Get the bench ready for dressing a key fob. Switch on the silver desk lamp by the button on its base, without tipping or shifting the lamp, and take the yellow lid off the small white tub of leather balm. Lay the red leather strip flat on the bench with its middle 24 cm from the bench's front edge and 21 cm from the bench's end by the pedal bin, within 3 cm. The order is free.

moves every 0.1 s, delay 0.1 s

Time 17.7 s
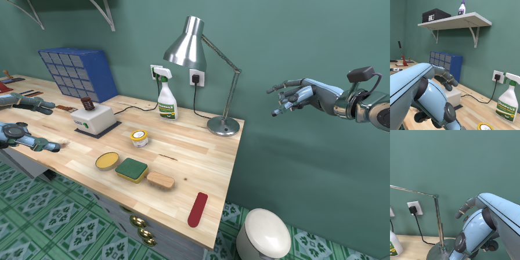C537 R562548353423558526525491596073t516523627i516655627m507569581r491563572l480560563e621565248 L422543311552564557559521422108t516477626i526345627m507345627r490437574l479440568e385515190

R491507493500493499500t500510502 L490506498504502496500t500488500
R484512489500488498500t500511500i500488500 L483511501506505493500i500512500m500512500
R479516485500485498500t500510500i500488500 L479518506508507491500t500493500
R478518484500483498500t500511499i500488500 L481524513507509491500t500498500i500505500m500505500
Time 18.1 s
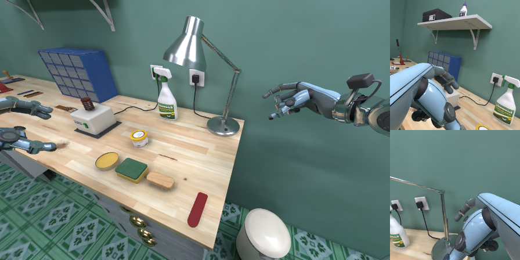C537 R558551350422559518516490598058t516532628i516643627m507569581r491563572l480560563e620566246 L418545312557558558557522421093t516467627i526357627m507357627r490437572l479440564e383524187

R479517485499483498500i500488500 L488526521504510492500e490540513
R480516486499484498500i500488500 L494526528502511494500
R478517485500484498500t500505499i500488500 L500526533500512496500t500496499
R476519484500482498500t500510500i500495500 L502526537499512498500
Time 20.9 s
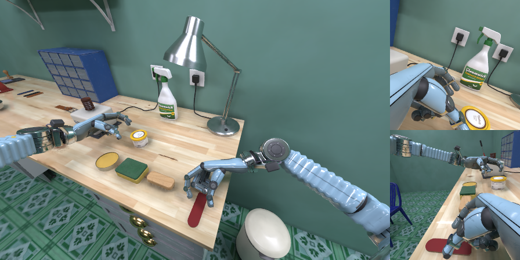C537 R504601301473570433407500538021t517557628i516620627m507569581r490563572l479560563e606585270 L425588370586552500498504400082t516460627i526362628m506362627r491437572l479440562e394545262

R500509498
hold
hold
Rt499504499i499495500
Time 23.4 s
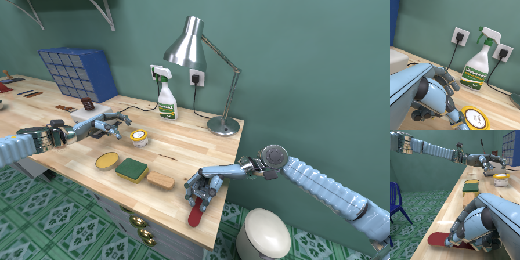C537 R503600300473570434407500538000t519575628i517606627m507567580r490562566l479561557e607584271 L425588370586552500498504400082t516460627i526362628m506362627r491437572l479440562e394545262

R497476507t498506498r500501498
R496482509i501491498m501500496l501500499
R498490506t498507498
Ri502490498m501499496r500500499
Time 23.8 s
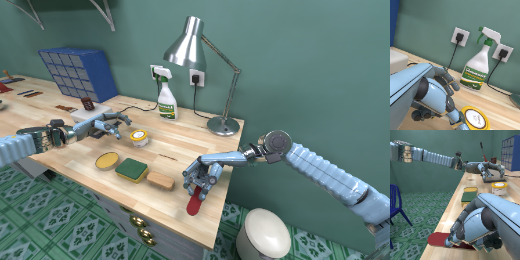C537 R502592303473570434407500538000t519574628i516605627m507566580r491563564l479561556e606581276 L425588370586552500498504400082t516460627i526362628m506362627r491437572l479440562e394545262

Ri502491498r499501497l501501497
Rr499500496
R499500502l500500497
R496500511r500501497l500500498
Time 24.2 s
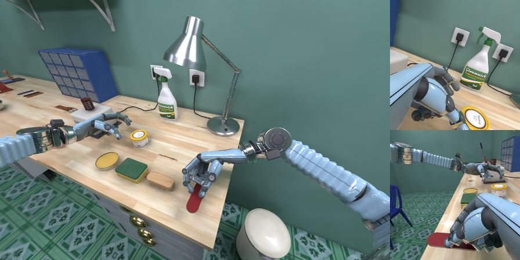C537 R502591303473570434407500538000t518574628i517605627m507566580r490563561l479562554e606581276 L425588370586552500498504400082t516460627i526362628m506362627r491437572l479440562e394545262

R492500521
R488499533t498508497i501490497l500501498
R485499542t499510497i502487497r499501499
R483499546t499513496i502485496l501500499
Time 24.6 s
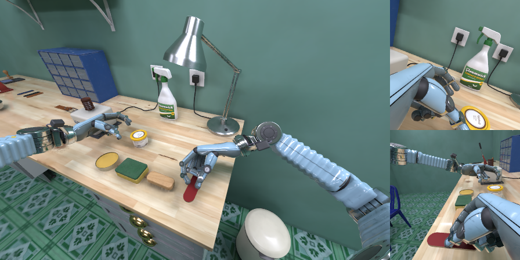C537 R499591312473569433407500538000t518574628i517605627m507566580r491564559l478562552e601582284 L425588370586552500498504400082t516460627i526362628m506362627r491437572l479440562e394545262

R483499546t499513495
R484499546t499514495i502484496m501499496l501500501
R484500545t499515494i503484495m501499496r500500501l501500501
R484505543i503483495m501499496
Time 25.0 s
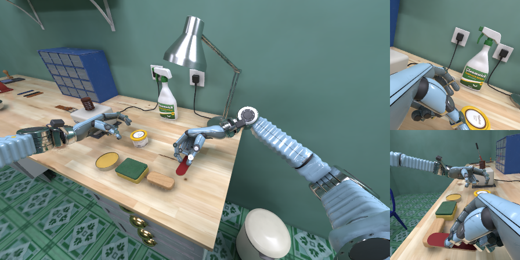C537 R491590332473569433407500537000t519574628i517604627m506565579r490564558l478562551e588582299 L425588370586552500498504400082t516460627i526362628m506362627r491437572l479440562e394545262

R486511539t499515494i503482494
R490521528t499516494i503481494
R494528517
R497527509t499517494i504480494m501499496
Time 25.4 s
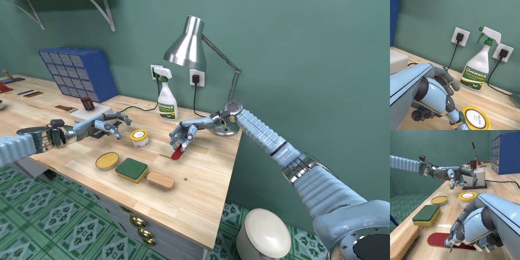C537 R485595349473569433407500537000t519574627i516605627m506564579r490564559l478562552e575581308 L425588370586552500498504400082t516460627i526362628m506362627r491437572l479440562e394545262

R499521504
R500512500t499518493i503479493
Rt500519493i503478492r500500499
Rt500518493i503480493l500500499
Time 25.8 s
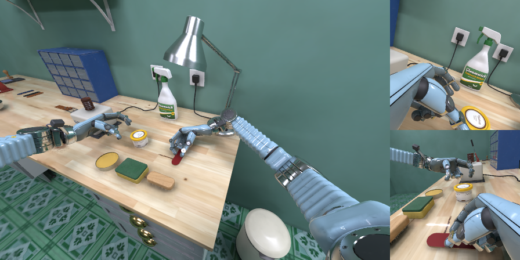C537 R484605351473569433407500538000t518574628i517604627m506564579r490564559l478562552e572584308 L425588370586552500498504400082t516460627i526362628m506362627r491437572l479440562e394545262

R500500500500501500500t499513495i502485495r500501498
Rt499511497i501488497l500500498
Rt499513496i501485496l501500499
Rt499513496i502486496m501499497
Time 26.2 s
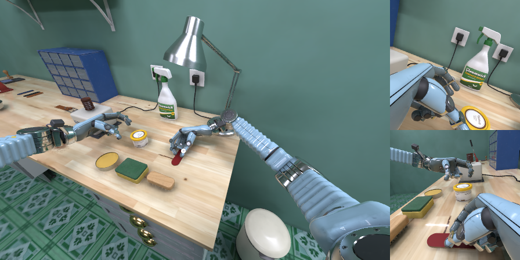C537 R484605351472569434408500538000t518574628i517604627m506564579r490565557l478563551e572585308 L425588370586552500498504400082t516460627i526362628m506362627r491437572l479440562e394545262

Rt499508497i501491497m501500498r500500502l501500502
R500499500t498499499i500501499m501502500r500498508l502498508
R500497500t498495499i499508500m501504502r500499509l501499507
R500495500i499509500r500499511l501499509
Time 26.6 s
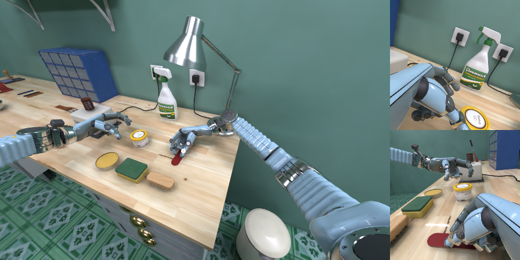C537 R484604351472569434408500538000t519574628i517605627m506564579r490564560l479562553e572584308 L425588370586552500498504400082t516460627i526362628m506362627r491437572l479440562e394545262

R500490499t496486500i499509501m501504502
R500486499t498493500i500503500r500499504l501499504
R500489500t499495500r500500502l501500502
Rt501503499
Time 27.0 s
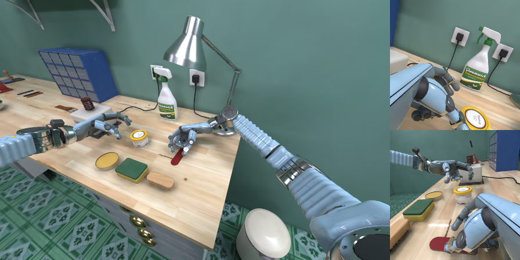C537 R484601351472569434408500539012t515563628i516614627m507569581r491563570l479560562e573583308 L425588370586552500498504400082t516460627i526362628m506362627r491437572l479440562e394545262

Rt501504497
Rt500504499
hold
R498498500502499500500t499489501i500513501
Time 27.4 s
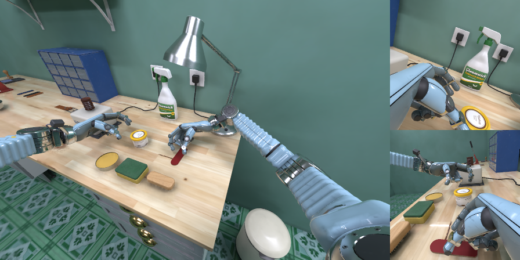C537 R484600351472569434408500538013t517563627i516614627m507570582r491563571l479560563e573583309 L425588370586552500498504400082t516460627i526362628m506362627r491437572l479440562e394545262

R492494502505497500500t499481500i500524500
R485490505508496500500t499476500i500527500
R480487508512495501500t499481499
R476485509515494501500
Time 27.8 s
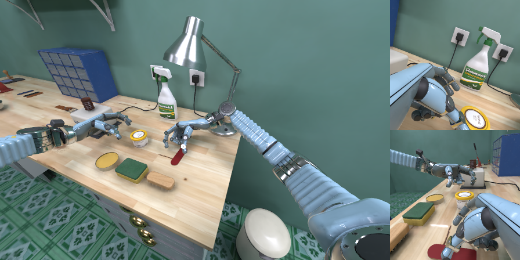C537 R480597353475575439406496534044t517544628i516639628m507569582r491563571l479560563e568580312 L425588370586552500498504400082t516460627i526362628m506362627r491437572l479440562e394545262

R475486509516493501500t500494499
R474487509516493501500
R474489509515493501500
R474491509515493501500
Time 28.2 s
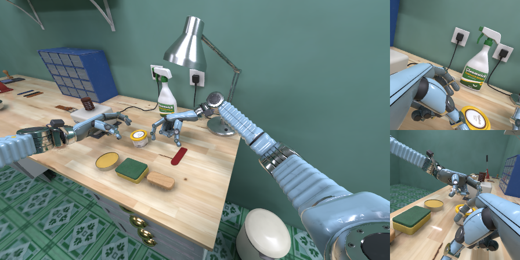C537 R470592358479586454403489523054t516535627i516643627m507569582r491563571l479561563e561577317 L425588370586552500498504400082t516460627i526362628m506362627r491437572l479440562e394545262

R473493509516494501500
R473494510516494501500
R473496510516494500500
R473498510516494500500
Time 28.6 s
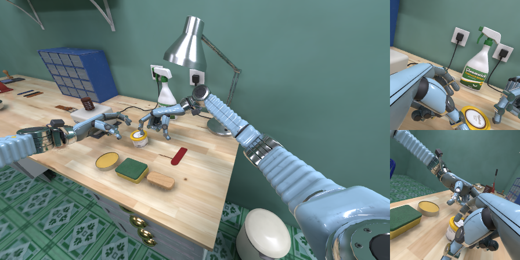C537 R459589363482594472402484510055t516535627i516643627m507569582r491563571l479561563e550573321 L425588370586552500498504400082t516460627i526362628m506362627r491437572l479440562e394545262

R473499510516493501500
R476500508514494501500
R481500506511496501500
R488500505507497501500
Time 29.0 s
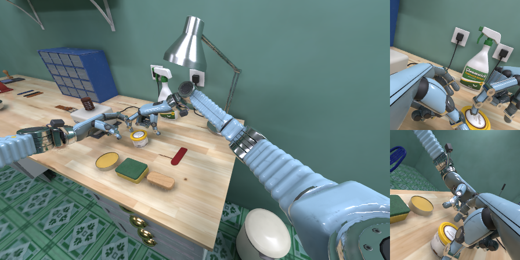C537 R447589368483598493402483496055t516535627i516643627m507569582r491563571l479561563e539568323 L425588370586552500498504400082t516460627i526362628m506362627r491437572l479440562e394545262

hold
R499500500501500500500
R501500499
hold
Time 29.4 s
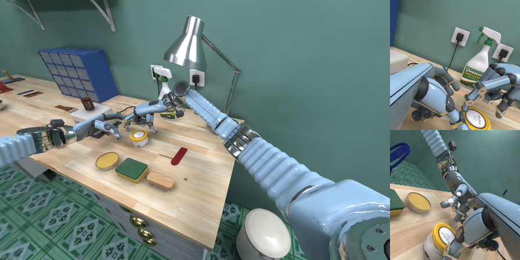C537 R444590370483598498402483492055t516535627i516643627m507569582r491563571l479561563e535567323 L425588370586552500498504400082t516460627i526362628m506362627r491437572l479440562e394545262

hold
R495501499 L505508499
R490504498 L510517498
R490507498 L513522498
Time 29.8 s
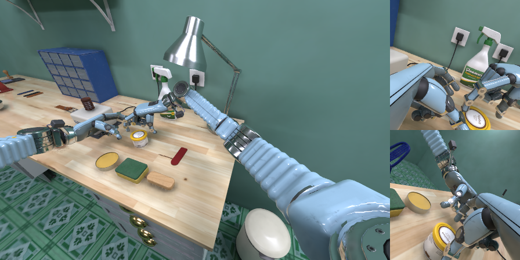C537 R443590370483598498402483492055t516535627i516643627m507569582r491563571l479561563e535567323 L425589369586552500498504400082t516460627i526362628m506362627r491437572l479440562e394546262

R494509499 L514522499
R498509499 L516520498
R500509500 L516515498
R500509500 L514509499
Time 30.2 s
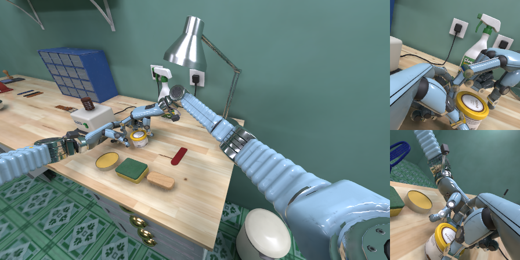C537 R440594369483598498402483492055t516535627i516643627m507569582r491563571l479561563e532569322 L433600369586552500498504400082t516460627i526362628m506362627r491437572l479440562e395552263

R500508500 L513503499
R501505500 L507501499
hold
R500500499 L500500500l501499500
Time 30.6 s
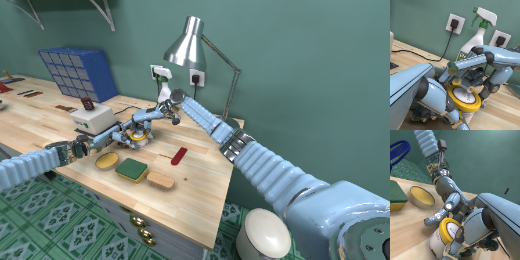C537 R440597369483598498402483492055t516535627i516643627m507569582r491563571l479561563e532570322 L437601369586552500498504400082t516460627i526362628m506362627r491437572l479440562e395553262

hold
Rt500506501i500494500 Lt500494500i500506500m500506500
Rt500512501i500488500 Lt500488500i500512500m500512500
Rt500508501i500488500 Lt500488500i500512500m500512500
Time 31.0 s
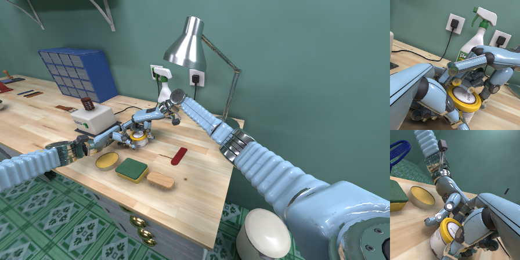C537 R440597369483598499402483492053t516536627i516642627m507569582r491563571l479561563e532570322 L437601369586552500498504400080t516459627i526363627m506363627r491437572l480439562e395553263

Rt499500500i500499500 Lt500496500i500499500m501500500
Rt500506501i501489502m500499497r500500498l501500498 Lt500496501i499504501m500502500r500500498l500500499
Rt500515501i502477501m500499496r500499496l501500496 Lt500487500i499511500m500508499r500501496l500500497
Rt500521501i502471500m500499496 Lt501480500i499517500m499514499l501500496
